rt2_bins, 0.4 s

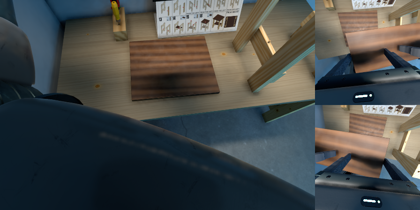R 569 -54 541, -10 17 -98, 47 -86 -20, 128. L 469 126 540, 10 -18 -98, 48 -85 21, 128. Base. Head 22 68. Camera 109 22 705, 34 14 -93, 38 -92 0

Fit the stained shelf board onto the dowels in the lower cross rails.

0 128 128 128 128 128 128 0 128 128 128 128 128 128 0 131 125 128 128 128
